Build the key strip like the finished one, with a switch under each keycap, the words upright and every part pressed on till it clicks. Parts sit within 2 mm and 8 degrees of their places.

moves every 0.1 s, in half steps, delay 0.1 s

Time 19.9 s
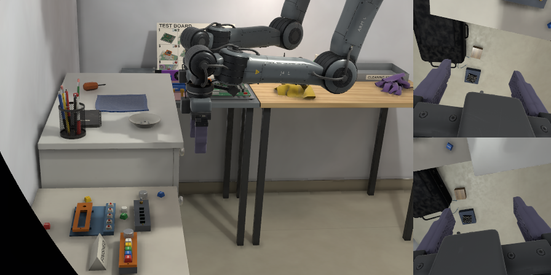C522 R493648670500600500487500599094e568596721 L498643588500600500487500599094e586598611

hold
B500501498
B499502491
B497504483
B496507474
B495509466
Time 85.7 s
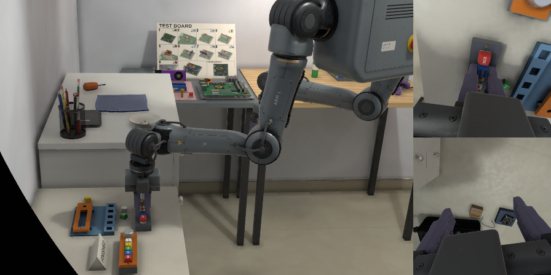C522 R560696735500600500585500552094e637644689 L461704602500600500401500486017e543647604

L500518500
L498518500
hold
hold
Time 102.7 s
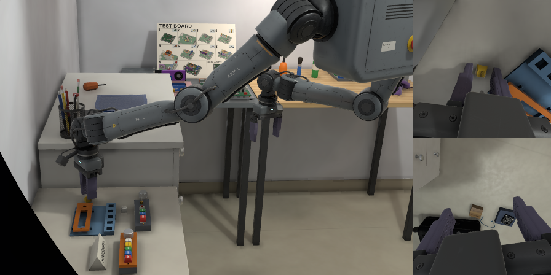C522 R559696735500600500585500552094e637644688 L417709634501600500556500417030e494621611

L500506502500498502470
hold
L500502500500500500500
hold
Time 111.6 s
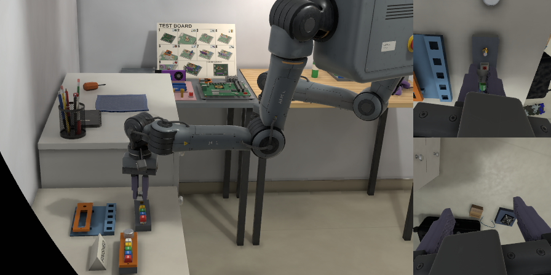C522 R560696735500600500585500552094e637644688 L459699616500600500600500507017e546648616

L502512498500492500500
hold
hold
hold
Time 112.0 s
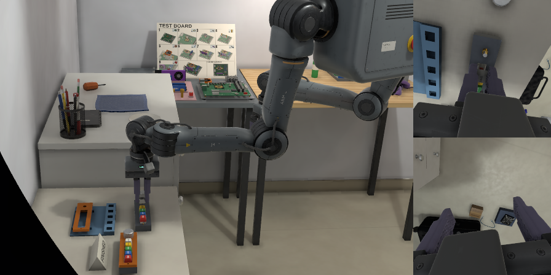C522 R559696735500600500585500552094e637644688 L459700616500600500599500514017e547648615

L500510500
L500520500502500500500
L500522500
L500518500
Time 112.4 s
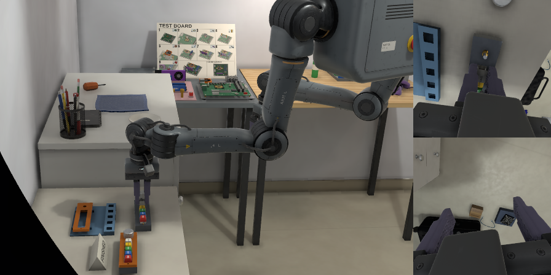C522 R559696735500600500585500552094e637644688 L459702616500600500599500514017e547648614

L500516502
L500518500
L500520500
L500518500
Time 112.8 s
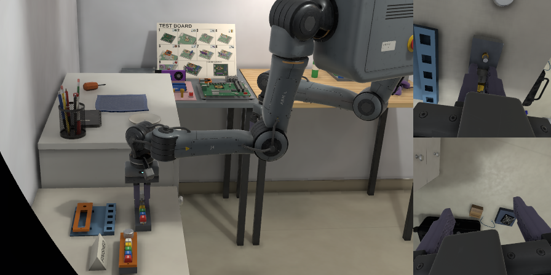C522 R559696735500600500585500552094e637643688 L459704616500600500599500514017e547648612

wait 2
L500508500
L500502500500500502513
L500500500
hold
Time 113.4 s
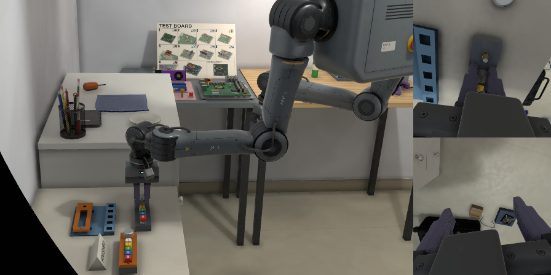C522 R559696735500600500585500552094e637644688 L459704616500600500599500514022e547648612

hold
L500496500
L494476499
L481458494500500500528
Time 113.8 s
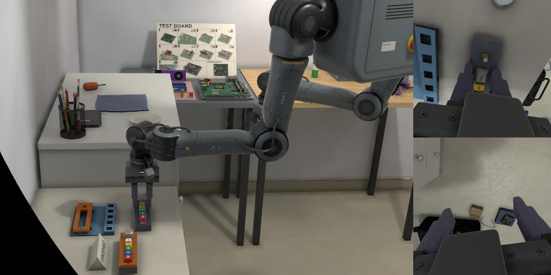C522 R559696735500600500585500552094e637644688 L459704616500600500599500514030e547648612

L445466482
L414486471
L399500466500502500500
L399504466
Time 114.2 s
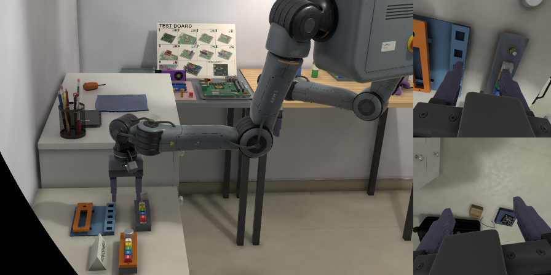C522 R559696735500600500585500552094e637644688 L445698612500600500599500513058e536646613

L401506468500502500500
L405508470
L422510474
L446514480
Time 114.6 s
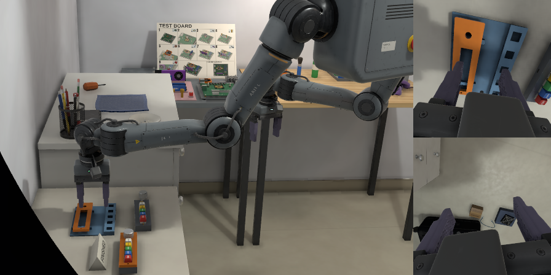C522 R559696735500600500585500552094e637644688 L422700604501600500599500512058e510634603

L473516491
L492514497
hold
hold
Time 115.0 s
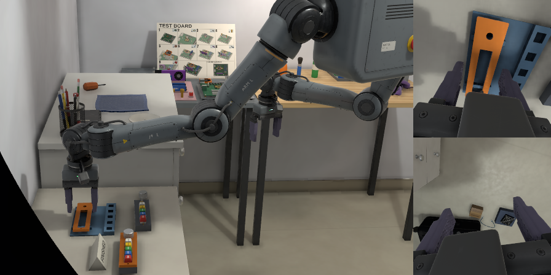C522 R559696735500600500585500552094e637644688 L419703603500600500599500512058e506631601

L500500500
hold
L502502500
L500512500500502500500
L500524502
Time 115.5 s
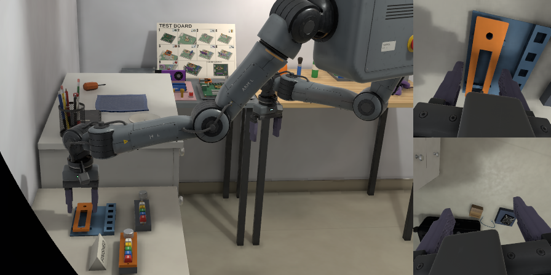C522 R559696735500600500585500552094e637644688 L419703603500600500599500512058e506631601

L500524500
L500518500
L500512500
hold
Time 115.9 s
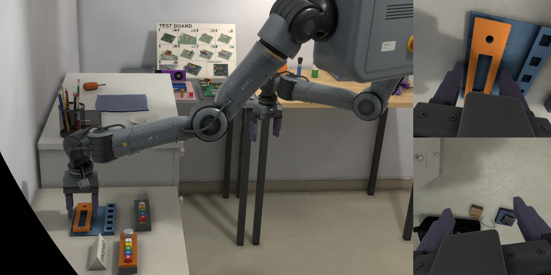C522 R559696735500600500585500552094e637644688 L419707603500600500599500511058e505630600

hold
L500500500500500500460
L500500500500500500460
L500500500500500500460
hold
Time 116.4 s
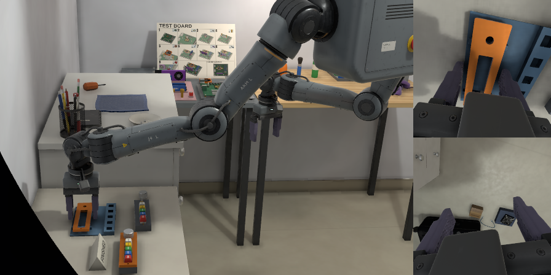C522 R559696735500600500585500552094e637644688 L419708603500600500599500511052e505630600

L500500500500500500460
L500500500500500500490
L500500500500500500490
L500500500500500500490
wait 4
L504472502
L512448503
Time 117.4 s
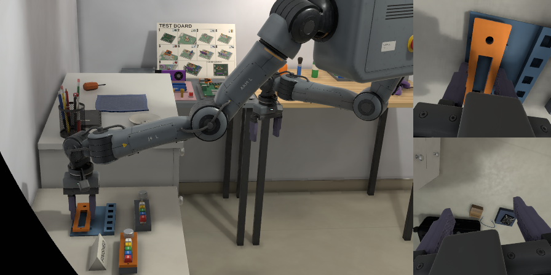C522 R559696735500600500585500552094e637644688 L419707603500600500599500511043e505630600

L543450508
L581466514
L605484517500498498500
L611496517500496498500
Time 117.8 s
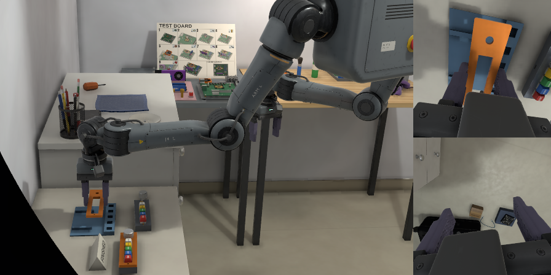C522 R560696735500600500585500552094e637644689 L434697605499600500599501512043e522641608

L607500517
L603502516500498498500
L587508515
L563512512
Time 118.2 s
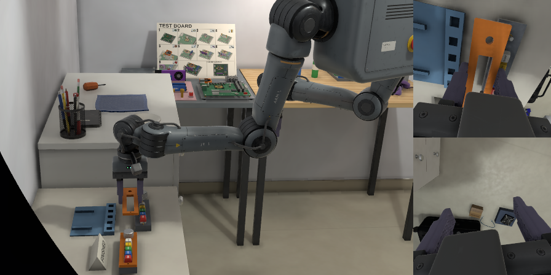C522 R560696735500600500585500552094e637644689 L456698609500600500599500514043e543647616

L531512507
L508512503500498500500
hold
hold
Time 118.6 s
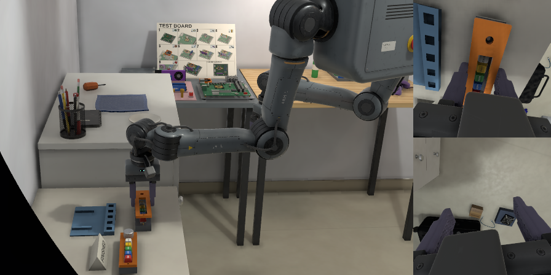C522 R559696735500600500585500552094e637644688 L460700610500600500599500515043e547648615

hold
L498510500500502500500
L498522500
L500524500
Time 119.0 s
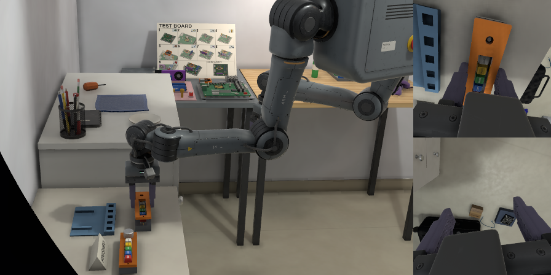C522 R559696735500600500585500552094e637644688 L460702610500600500599500514043e547648615

L500520500
L498518500
L498516500
L500516500
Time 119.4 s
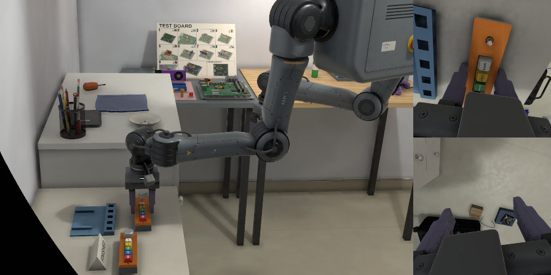C522 R560696735500600500585500552094e637644688 L460706610500600500599500514043e547648611

L500522500
L500524500
hold
hold
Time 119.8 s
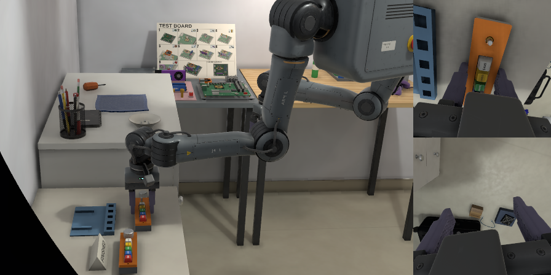C522 R559696735500600500585500552094e637643688 L460706610501600500599499514043e547648611

L500512500
L500502500500500502515
L500500500
hold
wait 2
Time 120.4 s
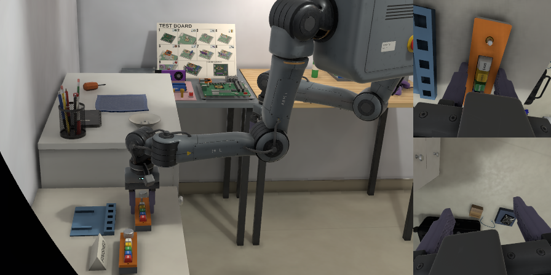C522 R559696735500600500585500552094e637644688 L460706610500600500599500514047e547648611

hold
L500496502
L499476510
L498458524500500500481
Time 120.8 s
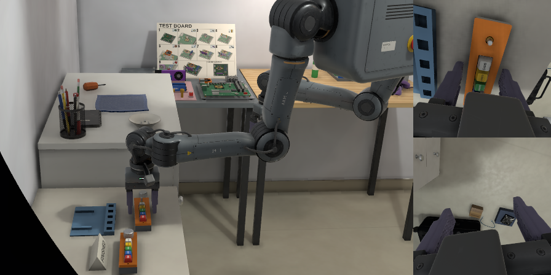C522 R559696735500600500585500552094e637644688 L460706610500600500599500514058e547648611

L494468560
L491490594
L489502605
L490506603
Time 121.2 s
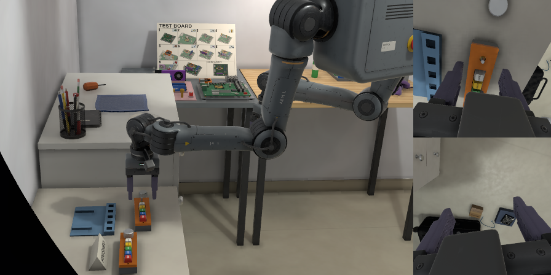C522 R559696735500600500585500552094e637644689 L459700625500600499599500514054e545647616

L491510586
L496514560
L499514530
L499512508
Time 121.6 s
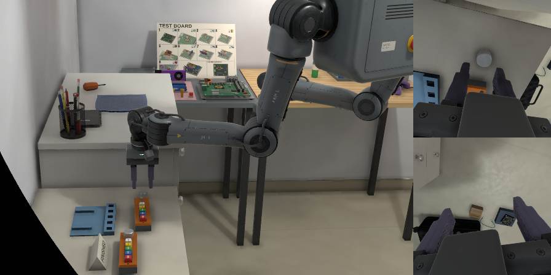C522 R559696735500600500585500552094e637644689 L457702642500600499599500514039e541647616

L498506500
hold
hold
L502516500
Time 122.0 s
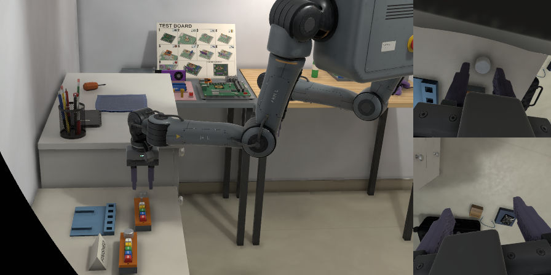C522 R559696735500600500585500552094e637644688 L457703642500600500599500514039e541647616

L502532500
L502532498
L502524500
L500514502
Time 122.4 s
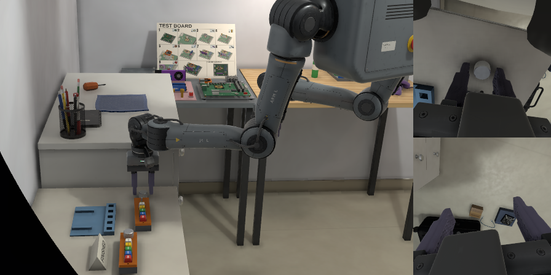C522 R559696735500600500585500552094e637644688 L457709642500600500599500514039e540647613

hold
hold
L500500500500500500461
hold
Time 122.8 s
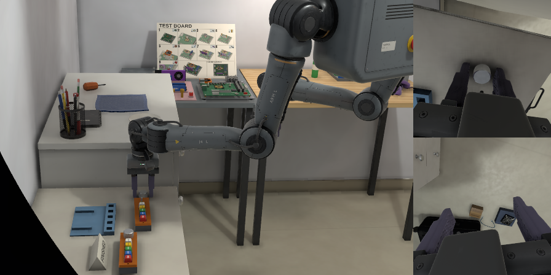C522 R559696735500600500585500552094e637644688 L457710642500600500599500514039e540647613

hold
hold
hold
hold
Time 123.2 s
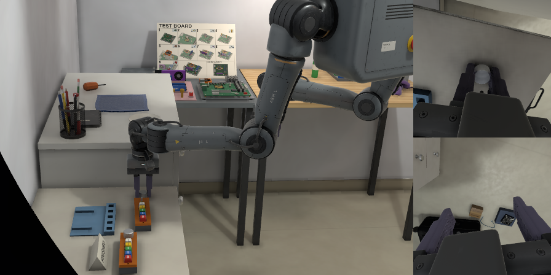C522 R559696735500600500585500552094e637644688 L457710642500600500599500514025e540647613

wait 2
L500480500
L500460496
L500448478
L502446456
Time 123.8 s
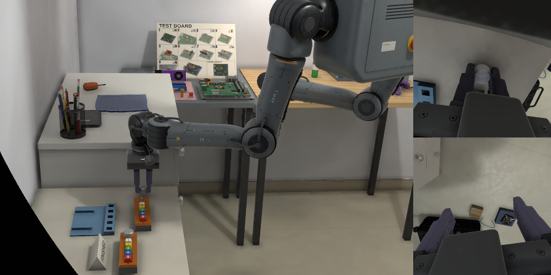C522 R559696735500600500585500552094e637644688 L457704641500600500599500514025e541647615

L505462434
L506484424
L504498436
L500504458
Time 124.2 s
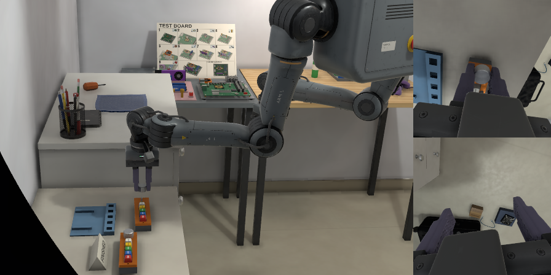C522 R559696735500600500585500552094e637644688 L458698627500600500599500514025e545647618

L500508480
L501510494
L500508498
hold
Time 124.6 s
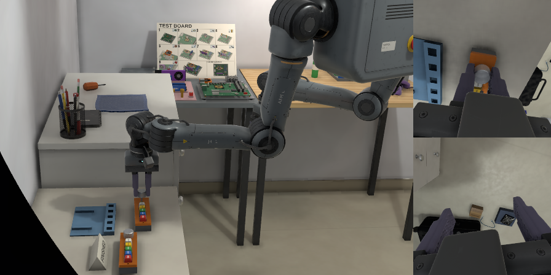C522 R559696735500600500585500552094e637644688 L458700623500600500599500514025e545648616

hold
hold
L500508502
L500518502
L500520500
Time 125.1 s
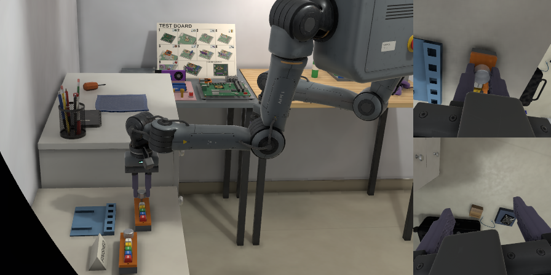C522 R559696735500600500585500552094e637644688 L458701623500600500599500514025e545648615

L500520500
L500518500
L500520502
hold
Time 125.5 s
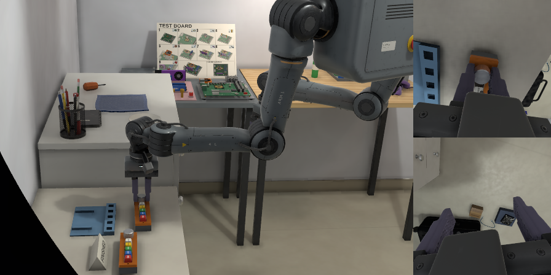C522 R559696735500600500585500552094e637643688 L458703623500600500599500514025e545647614

L500518500
hold
hold
L500508502
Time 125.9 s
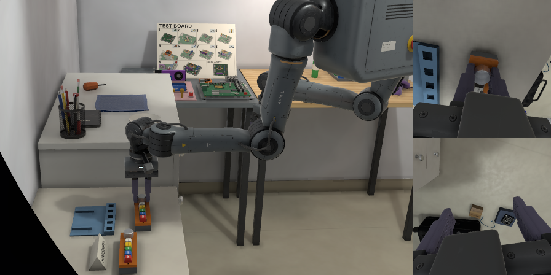C522 R559696735500600500585500552094e637644688 L458704623500600500599500514025e545648613

L500502502502500502514
L500500502
L500500502500500500500
hold
hold
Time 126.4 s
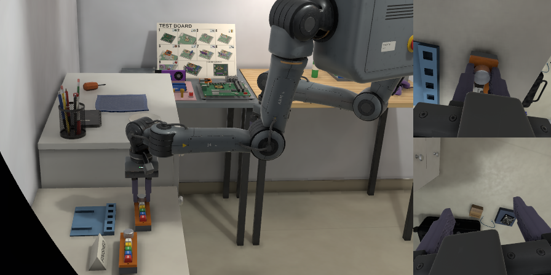C522 R559696735500600500585500552094e637644688 L458704623500600500599500514039e545648614

hold
L500496498
L500476498
L500456496
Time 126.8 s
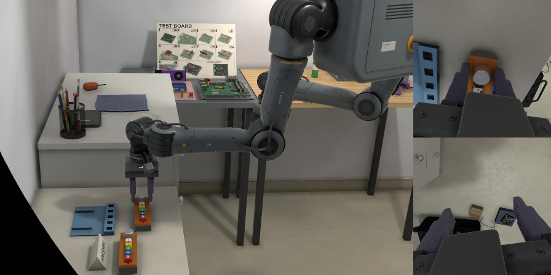C522 R559696735500600500585500552094e637644688 L458703623500600500599500514039e545648614

L502440478
L505432452500500500540
L509442431500500500540
L512460421498500500540
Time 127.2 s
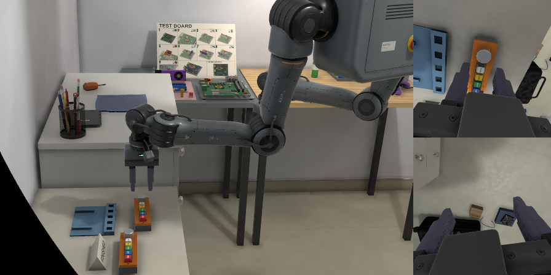C522 R559696735500600500585500552094e637644688 L459689616499600500599500514039e545647623

L511478433498500498540
L507490452500500498540
L503500474500500500537
L501508492
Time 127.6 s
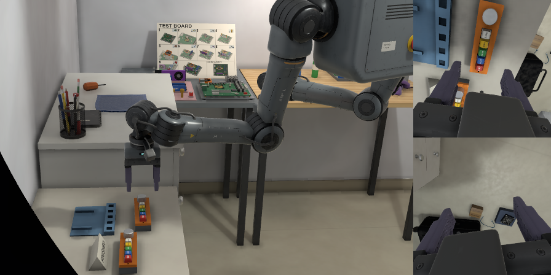C522 R559696735500600500585500552094e637644688 L461685603500600500599500514072e544646624

L500508500
hold
hold
hold
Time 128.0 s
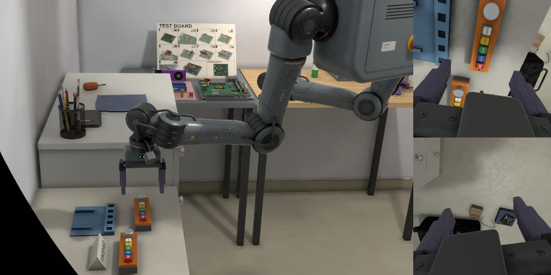C522 R559696735500600500585500552094e637644688 L461686602500600500599500514094e544647623

hold
hold
hold
hold
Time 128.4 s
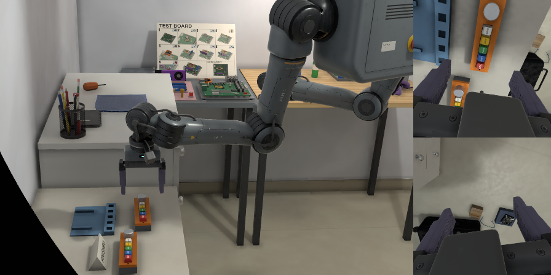C522 R559696735500600500585500552094e637644688 L461686602500600500599500514094e544647623

hold
hold
hold
hold
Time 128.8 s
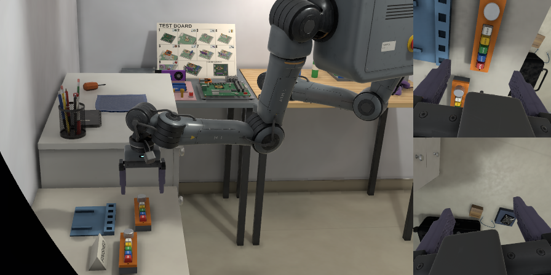C522 R559696735500600500585500552094e637644688 L461686602500600500599500514094e544647623

done
